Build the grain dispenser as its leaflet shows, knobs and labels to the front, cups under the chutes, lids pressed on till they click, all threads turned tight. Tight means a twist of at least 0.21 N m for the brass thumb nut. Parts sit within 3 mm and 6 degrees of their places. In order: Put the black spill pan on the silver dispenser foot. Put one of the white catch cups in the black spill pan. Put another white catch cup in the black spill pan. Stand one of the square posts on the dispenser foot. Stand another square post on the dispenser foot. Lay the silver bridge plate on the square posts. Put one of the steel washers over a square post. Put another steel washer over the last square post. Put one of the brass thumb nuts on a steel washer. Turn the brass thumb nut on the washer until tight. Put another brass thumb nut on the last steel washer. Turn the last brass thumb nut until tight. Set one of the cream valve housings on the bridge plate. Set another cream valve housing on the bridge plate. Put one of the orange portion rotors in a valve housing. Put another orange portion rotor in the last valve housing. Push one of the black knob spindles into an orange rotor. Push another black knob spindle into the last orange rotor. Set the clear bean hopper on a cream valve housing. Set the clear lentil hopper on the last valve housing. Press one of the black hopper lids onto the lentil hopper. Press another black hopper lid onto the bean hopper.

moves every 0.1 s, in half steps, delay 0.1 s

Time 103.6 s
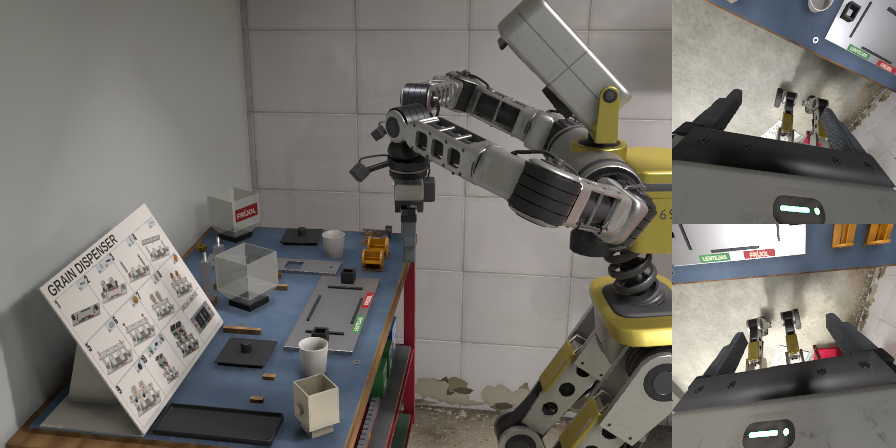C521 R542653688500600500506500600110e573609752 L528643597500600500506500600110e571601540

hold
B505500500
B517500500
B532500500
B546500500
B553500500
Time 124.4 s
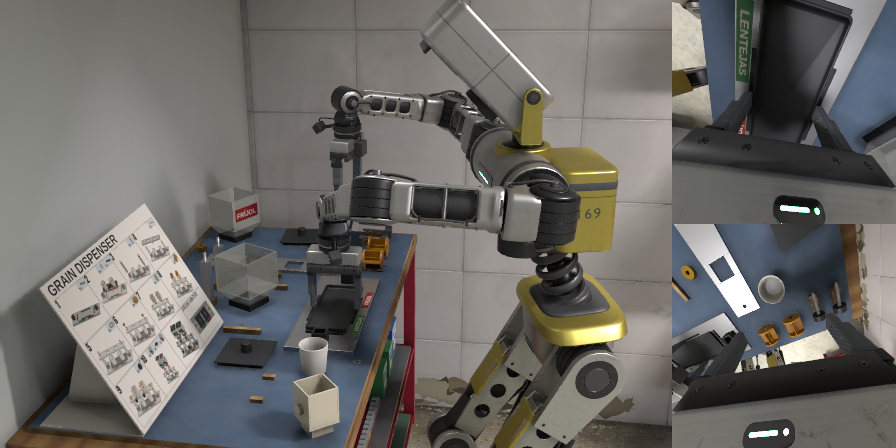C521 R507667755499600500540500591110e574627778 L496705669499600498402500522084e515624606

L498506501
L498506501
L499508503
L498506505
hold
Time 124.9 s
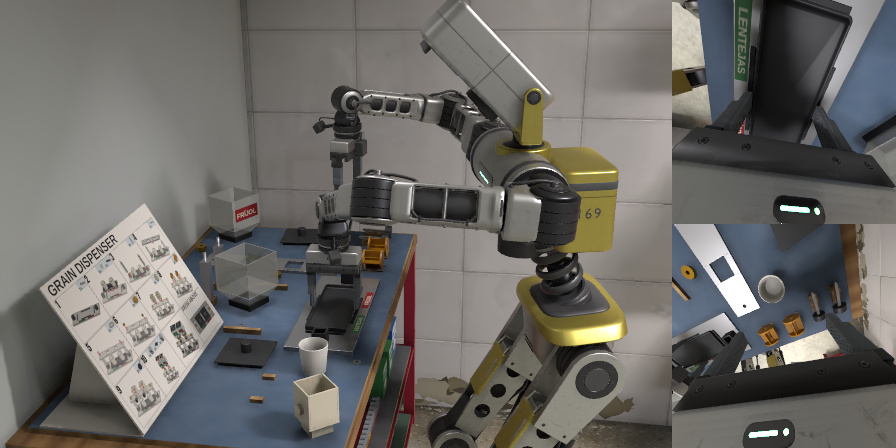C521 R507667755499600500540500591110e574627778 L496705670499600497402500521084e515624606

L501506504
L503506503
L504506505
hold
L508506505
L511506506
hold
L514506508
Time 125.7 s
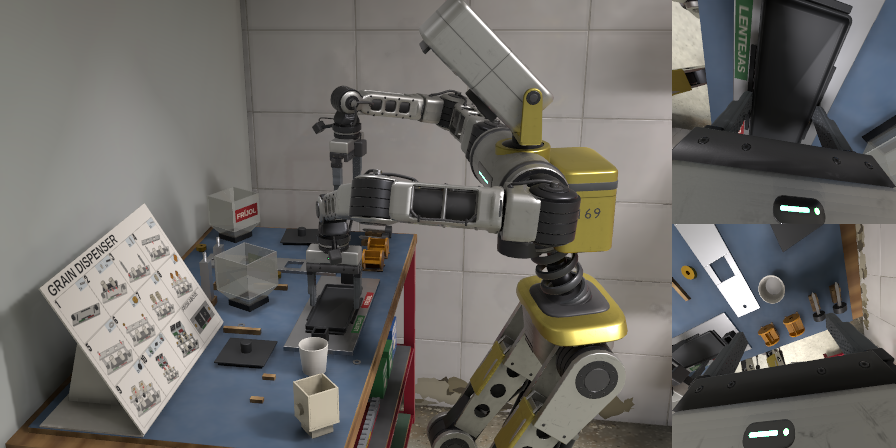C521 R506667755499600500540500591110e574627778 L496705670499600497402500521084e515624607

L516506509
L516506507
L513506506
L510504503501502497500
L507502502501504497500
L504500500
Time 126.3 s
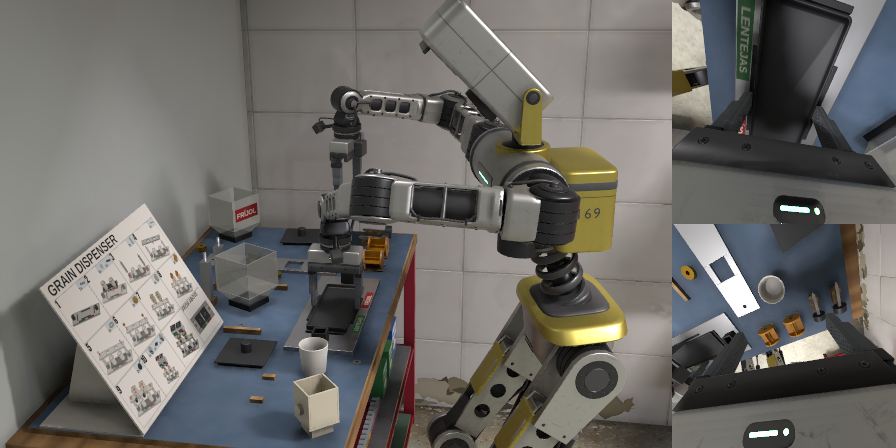C521 R507667755499600500540500591110e574627778 L497705670499600497402499522084e515624607

L500502500
L500504500501502497500
L500506500502496499500
L500506500502492499500
hold
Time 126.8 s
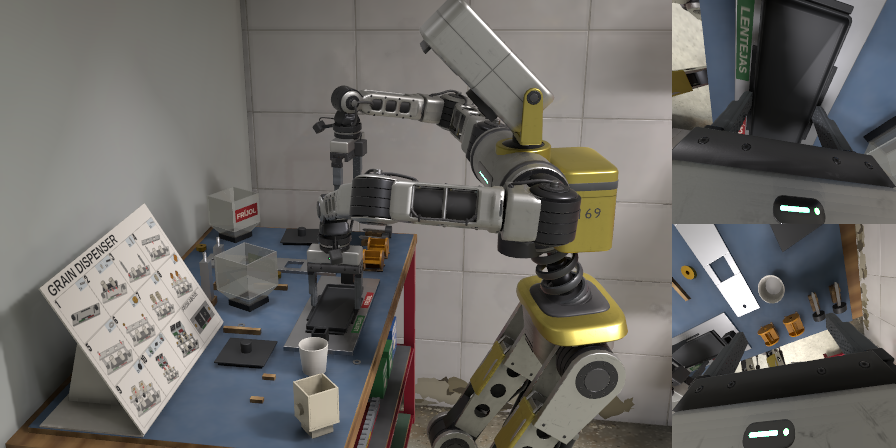C521 R507667755499600500540500591110e574627778 L497705670499600497402500520084e515624607

L500508500500498500500
L500506500500500500500
L501506497
L503506497
L502506495
L500506494
L501508491
L501508491
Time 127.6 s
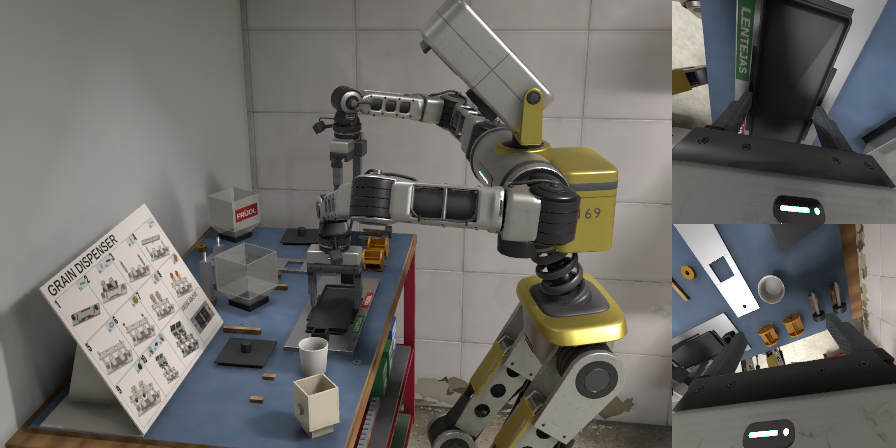C521 R507667755499600500540501591110e574627778 L496705669499600497402500520084e515624606

L499506492500500500500
hold
L496508491
L494508490
L491508488
L489506489
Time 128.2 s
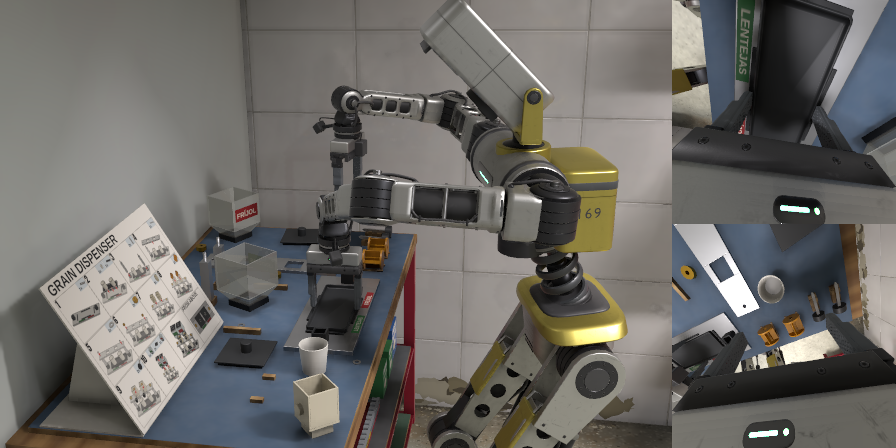C521 R507667755499600500540501591110e574627778 L496705669499600498402500520084e515624605

L487506490
L488508492
L493508494
L496508495
L497508497498500501500
L499506498498502501500
L500506500498504501500
L502506499
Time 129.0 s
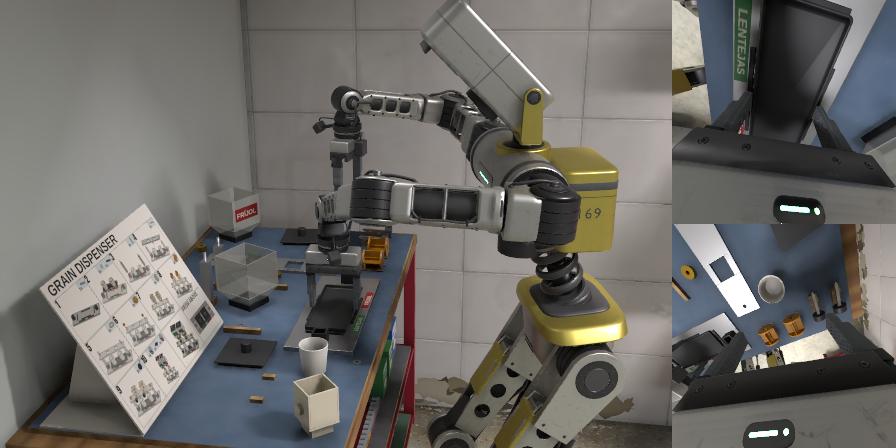C521 R507667755499600500540500591110e574627778 L496705669499600498402500521084e515624606

L503506501498500501500
hold
L499508503
L499506503
L501506504
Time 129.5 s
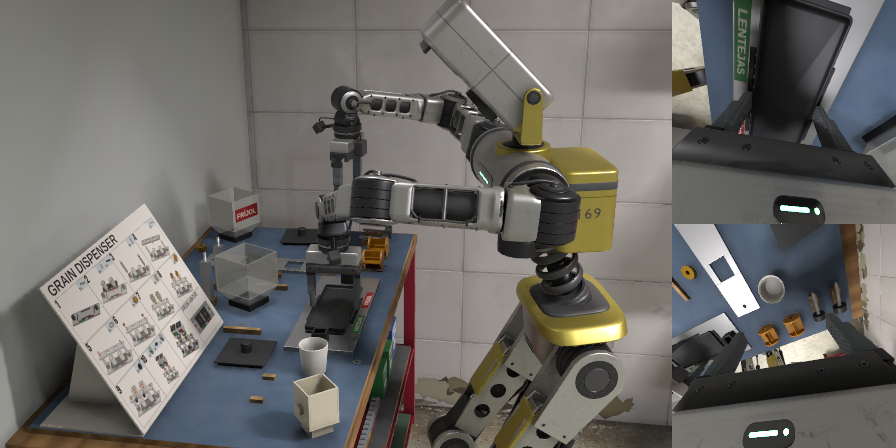C521 R507667755499600500540500591110e574627778 L496705669499600497402500522084e515625606

L503506503
hold
hold
L504506500
L504506499500502500500
L504508499500504500500
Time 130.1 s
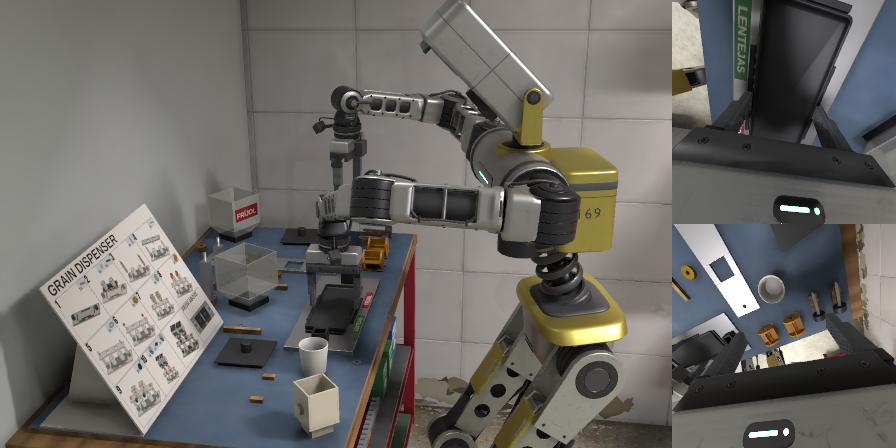C521 R507667755499600500540500591110e574627778 L496705670499600497402500522084e515624606

L501506497500502500500
L501506497500500500500
hold
L500508496500496500500
L499508496500494500500
L499506496500496500500
hold
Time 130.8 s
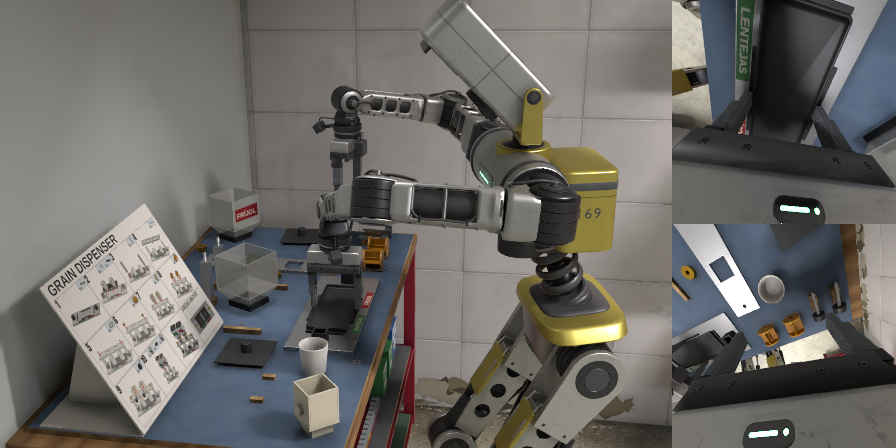C521 R507667755499600500540500591110e574627778 L497705669499600497402500521084e515624606

L497506497
hold
L497508499500500500500
L497506499500504500500
L496506501500506500500
L498506501
L503508501500498500500
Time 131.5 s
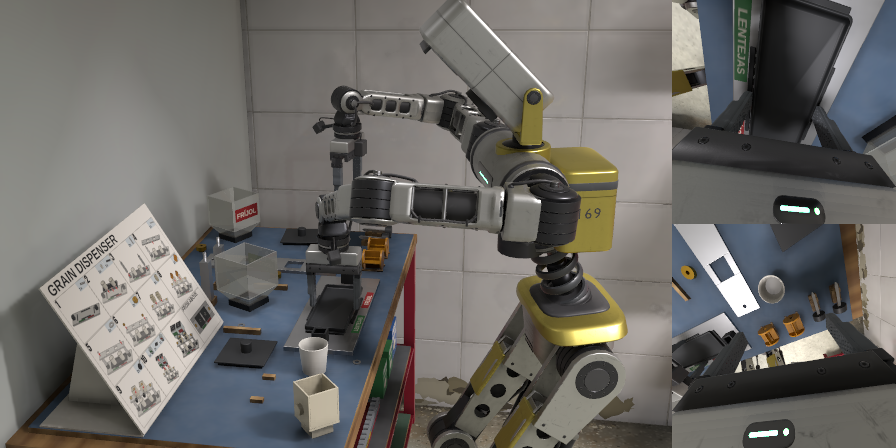C521 R507667755499600500540500591110e574627778 L496705669499600497402500522084e515625606

L503506503
L503506503500496500500
L504506500500496500500
hold
L504506499500500500500
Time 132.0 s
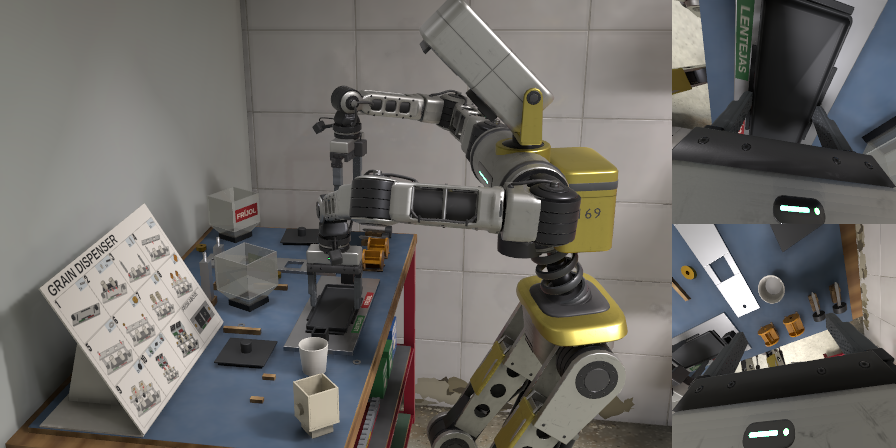C521 R507667755499600500540500591110e574627778 L496705670499600497402500520084e515624606

L502508499500504500500
L501506497500506500500
L500506496
L499506496
L496508495
hold
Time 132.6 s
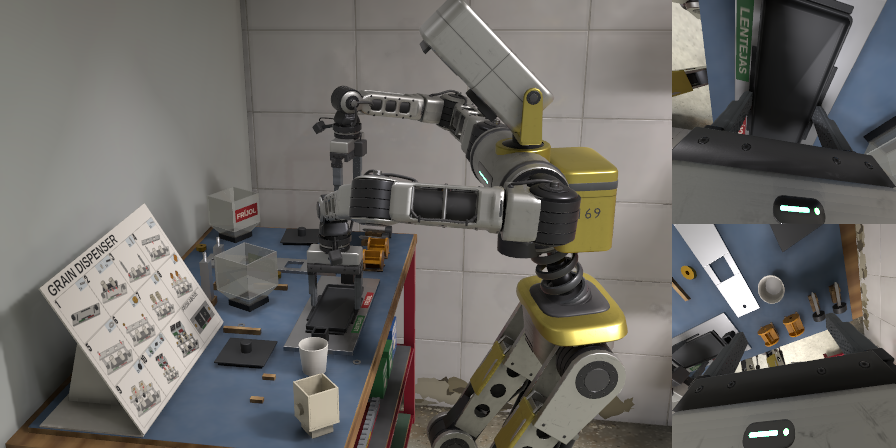C521 R507667755499600500540501591110e574627778 L497705669499600497402500522084e515624606

L495506498
L495506498500498500500
L495506498500494500500
L498508501
L499506503500498500500
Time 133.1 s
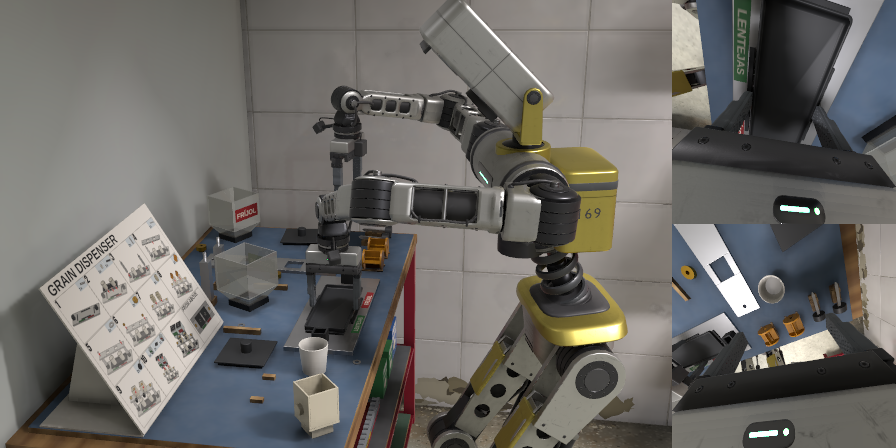C521 R507667755499600500540500591110e574627778 L496705669499600497402500521084e515625606

L501506504
L502506506500500500500
L504506505
L504506505
L507506502500504500500
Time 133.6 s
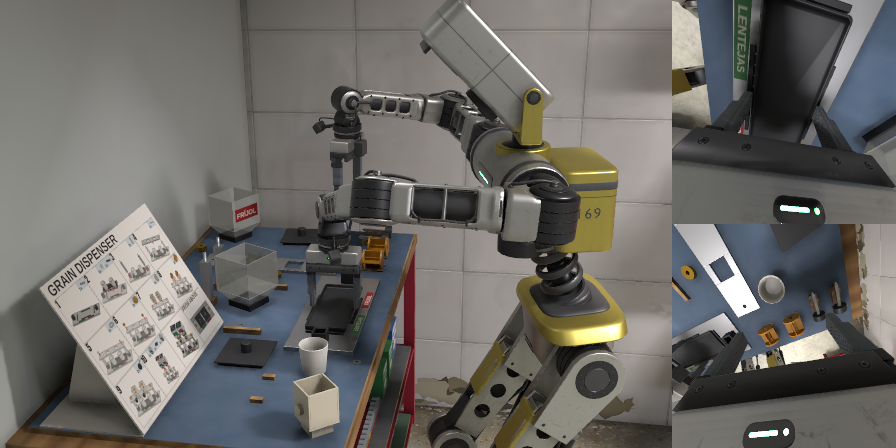C521 R507667755499600500540500591110e574627778 L496705670499600497402500521084e515625606

L506506500
L506506500500500500500
L506506500500496500500
L506508498
L503506497500496500500
L500506496
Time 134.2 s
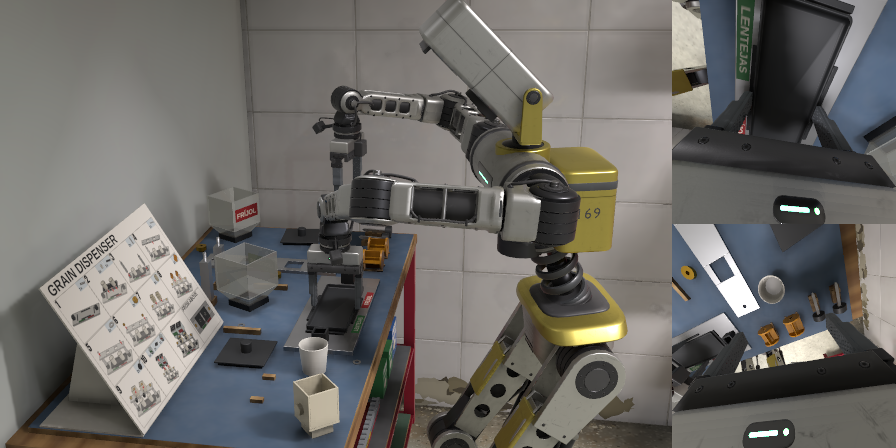C521 R507667755499600500540500591110e574627778 L497705670499600497402500521084e515624606

L502508493
L502508493
L499506492
hold
L499508496
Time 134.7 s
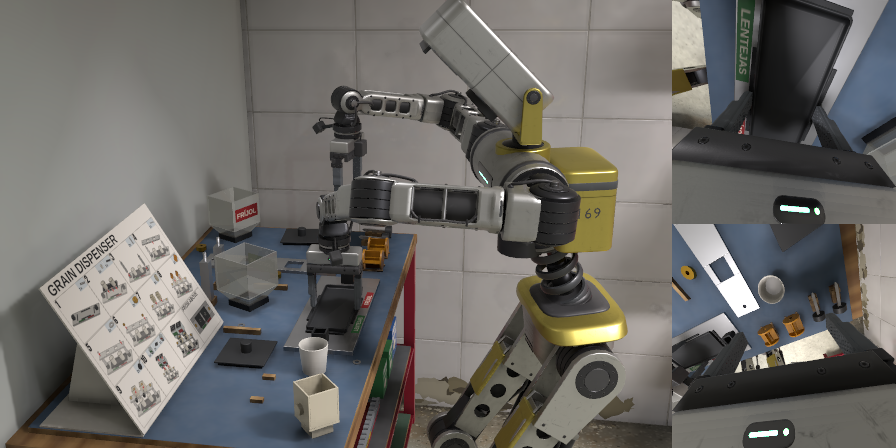C521 R507667755499600500540501591110e574627778 L496705669499600498402500520084e515624605

L496508495
L497508497
L495506498
L493506498
L492508501
L494506502498500501500
L494506502498504501500
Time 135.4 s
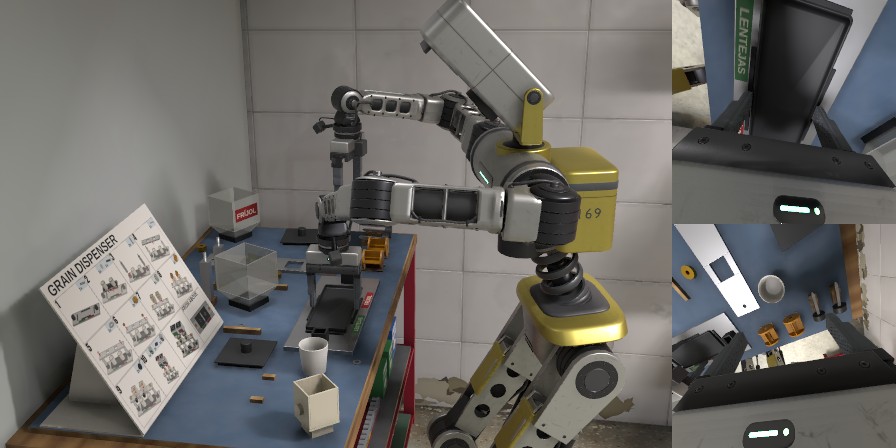C521 R507667755499600500540500591110e574627778 L496705669499600497402500520084e515625606

L495506504500508500500
L496506506500502500500
L498506507500500500500
L500506506
hold
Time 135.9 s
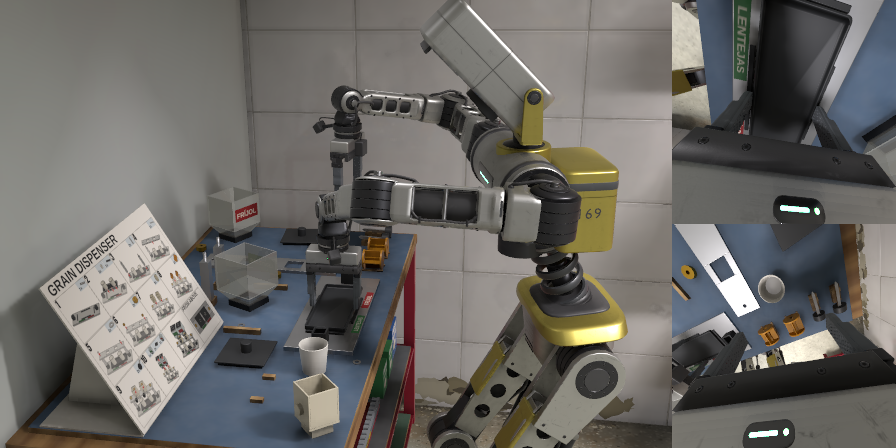C521 R507667755499600500540500591110e574627778 L496705670499600497402500522084e515625607

L502506506500496500500
L503506503
L506506504502498499500
L508506503
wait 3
L503500503500500500500
L506500504502502499500
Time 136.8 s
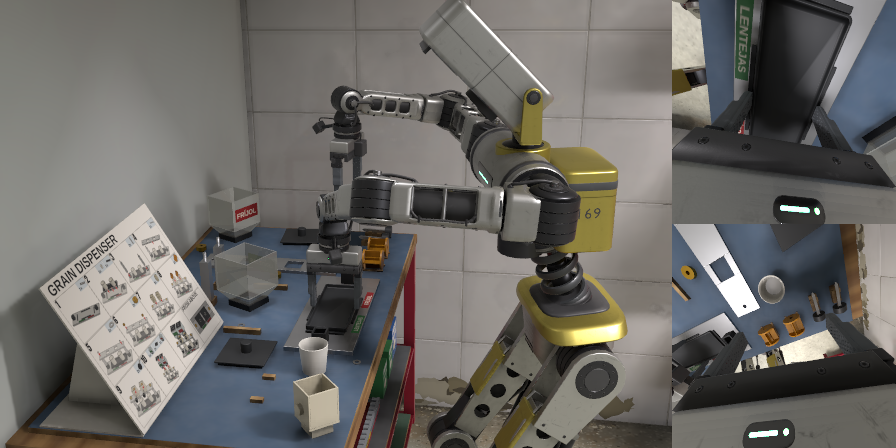C521 R507667755499600500540500591110e574627778 L496705670499600496402500521084e515625607

L506500504
hold
hold
L503500503
L503500501
L502502499
L500504500
L499504498
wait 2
L499504498502500499511
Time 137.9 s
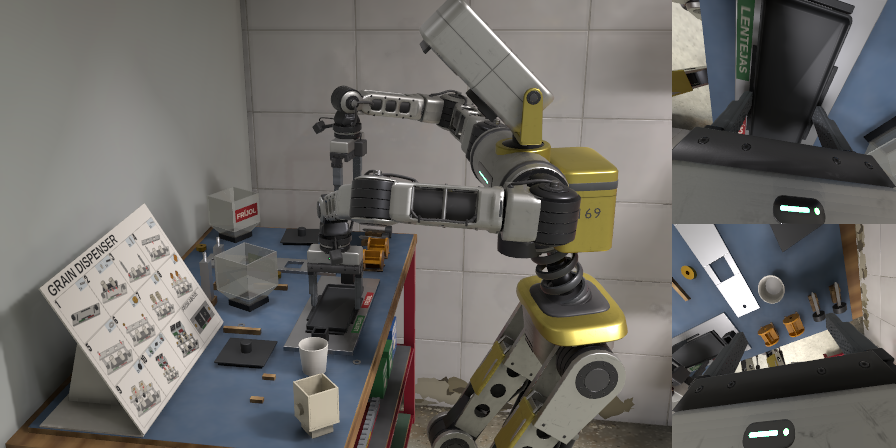C521 R507667755499600500540500591110e574627778 L497705670499600497402500522084e515625606

L499502498
hold
L500498500
L500486500
L500472494500500500481
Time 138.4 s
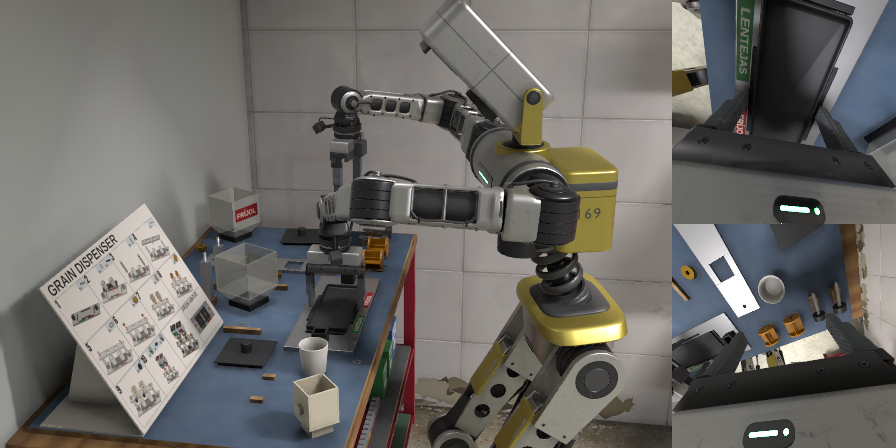C521 R507667755499600500540500591110e574627778 L497704669500600497402500522095e515624606

L497466480
L494466468
L492472456
L491482450
L488486440502500499500
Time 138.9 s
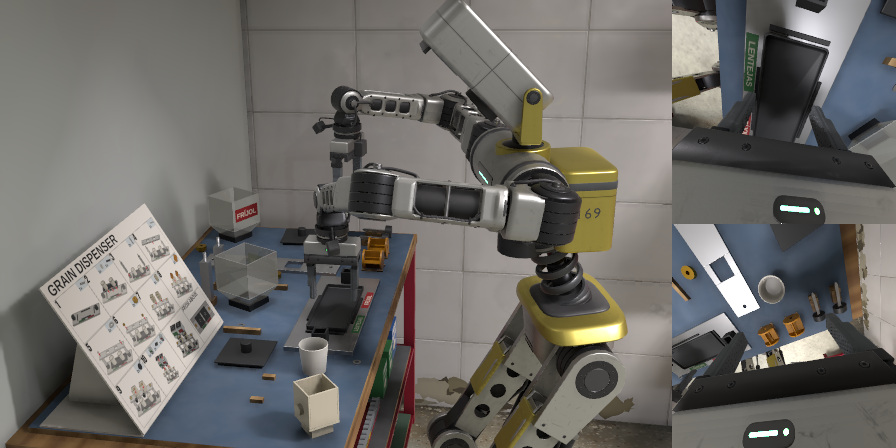C521 R507667755499600500540501591110e574627778 L495697661499600498402500522076e514619598

L485486429
L482484410
L480484398502502499500
L481482396
L482484398
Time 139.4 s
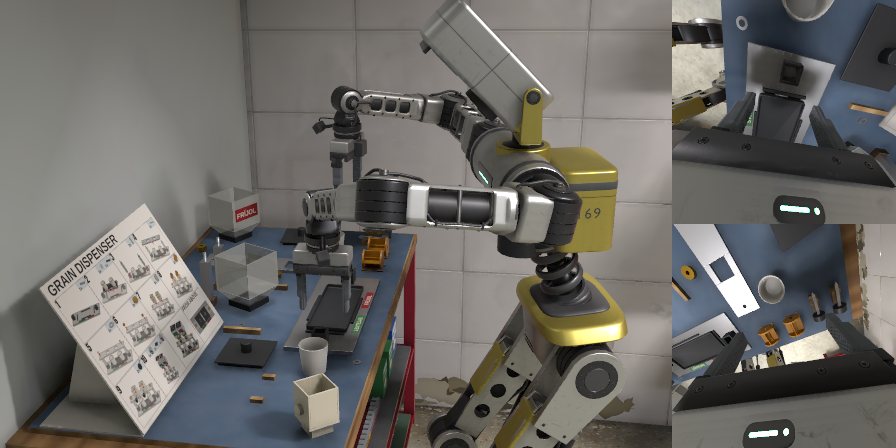C521 R507667755499600500540501591110e574627778 L490692635500600500403500522076e517615573

L484486414e527486436
L486488430
L490492446500500500500
L491496454
L492502458
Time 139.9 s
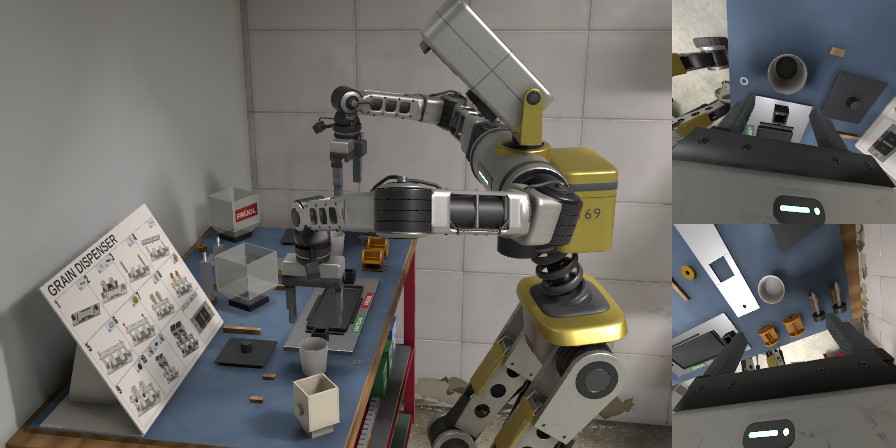C521 R507667755499600500540501591110e574627778 L486689617500600500403500523076e523613559

L492510462502500499500
L496520474
L497522486
L498514494
hold
